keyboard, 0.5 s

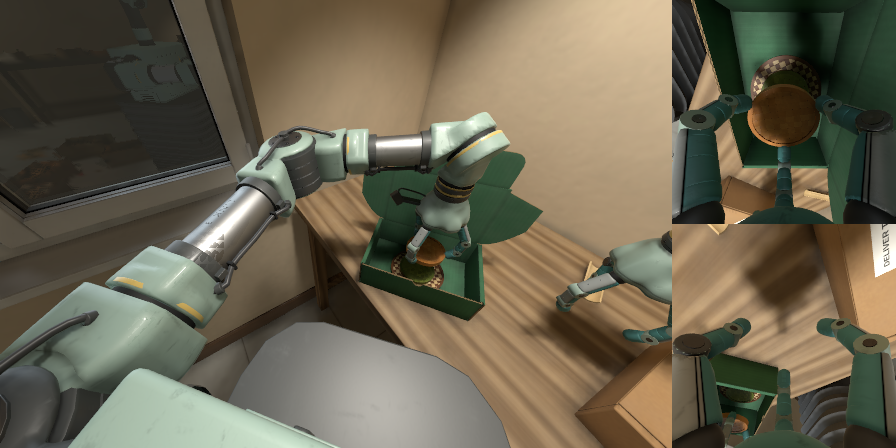R 448 374 176, 0 100 0, -55 0 -84, 84, tips 0 -50 147, 43 25 147, -43 25 147. L 203 391 323, 0 100 0, -13 0 99, 78, tips 0 48 146, 42 -24 146, -40 -23 146. Base. Camera 499, 0 70 71, 100 0 0

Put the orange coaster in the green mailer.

L> d1 f62 w4 x15 index 0 -2 0
